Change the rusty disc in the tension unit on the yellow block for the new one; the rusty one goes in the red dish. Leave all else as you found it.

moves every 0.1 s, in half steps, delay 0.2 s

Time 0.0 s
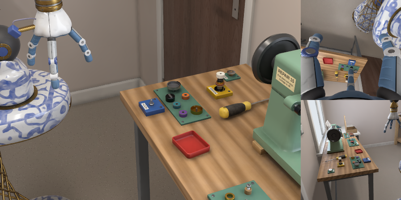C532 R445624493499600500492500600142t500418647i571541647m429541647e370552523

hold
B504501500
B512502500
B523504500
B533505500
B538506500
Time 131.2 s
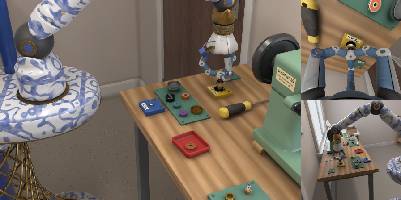C532 R553669554500600500485500599020t500481632i516508632m485509632e479573543

R498498500500608500500
R498498500500608500500
R498498500502608502500
R498498502502608500500
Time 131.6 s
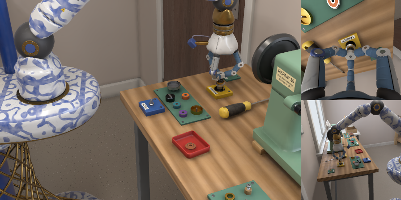C532 R553669554500600500561500579020t500481632i516508632m485508632e479572549

R498498502500608500500
R498498502500608500500
R498498502502608500500
R498498502502610500500
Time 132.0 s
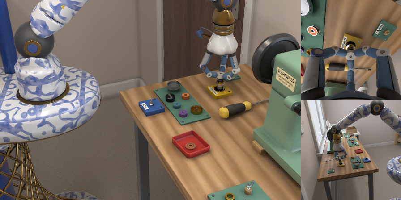C532 R553669554500600500600500509020t500481632i516508632m485509632e479572554

R498498502500608500500
R500498504500608500500i490496494
R500498504500608500500
R500498504502608500500
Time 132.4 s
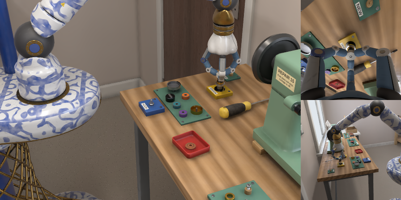C532 R553669554500600500575500434020t500481632i516508632m485509632e479573559

R500498504502608500500
R500498504500608500500
R500498504500608500500
R500498504500608500500e501512534
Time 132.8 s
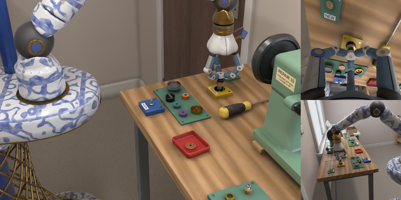C532 R553669554500600500503500400020t500482632i515509632m485509632e479575565

R500498504500608502500
R500498504500608500500
R500498502500606500500
R500498502500608500500t500505497i489495492
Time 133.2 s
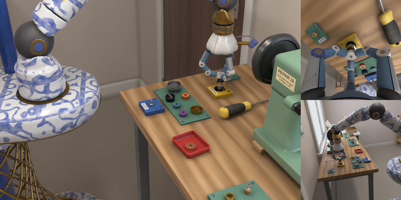C532 R553668554500600500429500430020t500482631i516509632m485509632e479577571

R500498502500600500500
R500498502500562500500
R500498502500522500500
R500498502500504500500
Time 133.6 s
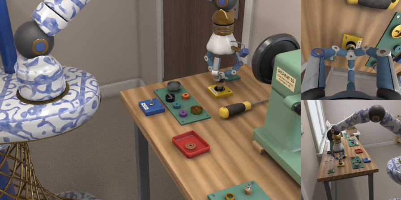C532 R553668554500600500400500501020t500482632i517508632m486509632e479580576

Ri487497493m509492493
hold
hold
Rt500503499i493499497m505496497
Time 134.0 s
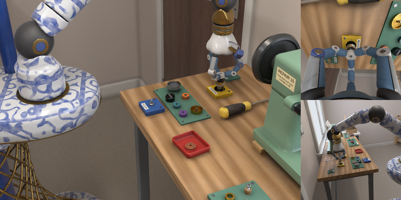C532 R553668554500600500401500511020t500482632i517508632m486509632e479580577

R500498502500498500500t500499500i500499500m501500500
Ri501500500m499500500
Rt500498499i501501499m498501499
Rt500498499i501501499m498501499
R500498500t500497500i501502500m497501500
R500486500t500492501i506505500m491504501
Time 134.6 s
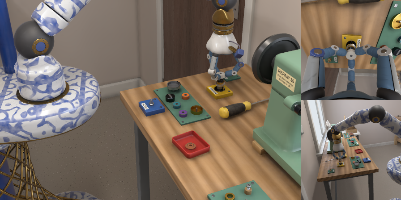C532 R553668554501600500401501511023t500480632i519508633m485510633e479580577

R498472500t500488503i512509503m487506503
R498460500500498500500t500487507i513509507m485507507
R498450498500496502500i509506506
R496436498500492502500
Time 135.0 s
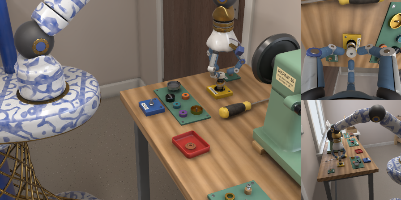C532 R553665554501600500401501510038t500472633i524513633m478514633e478579577

R490428498500488500500
R476426498500486500500
R464430497500486500500
R454440497500486500500
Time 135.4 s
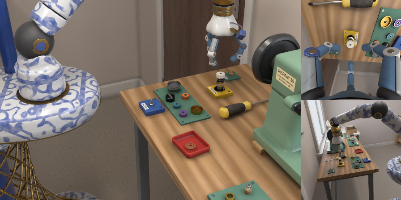C532 R552652554500600500400500504058t500464639i533519639m467519639e475574575

R448452497500486502500t500498500
R454464499500488502500
R466476499500492502500
R482488498
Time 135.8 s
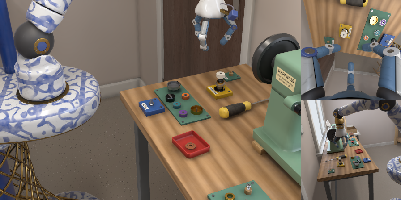C532 R543639554501600500400501494059t500463639i533519639m467519639e464565573

hold
R500502500500500500500
hold
hold
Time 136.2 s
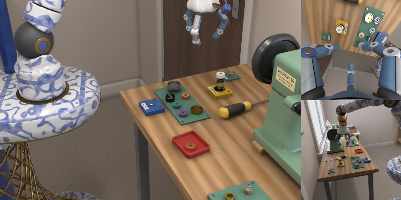C532 R538636553500600500400500490060t500462639i533519639m467519639e460561572

hold
hold
hold
hold
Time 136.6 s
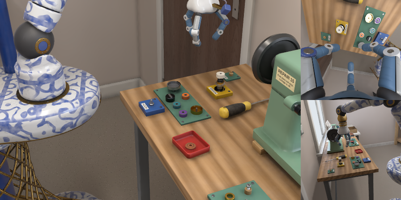C532 R538636553500600500400500490060t500462639i533519639m467519639e460561572

hold
hold
hold
hold
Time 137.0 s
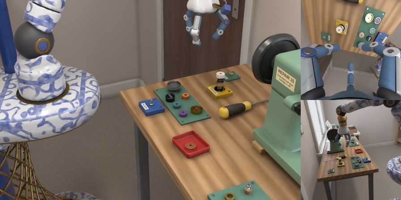C532 R538636553500600500400500490060t500462639i533519639m467519639e460561572

hold
hold
hold
hold
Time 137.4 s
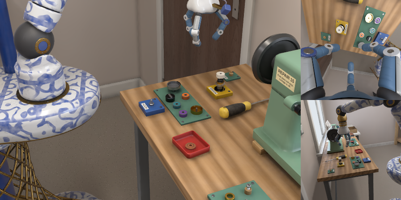C532 R538636553500600500400500490060t500462639i533519639m467519639e460561572

done
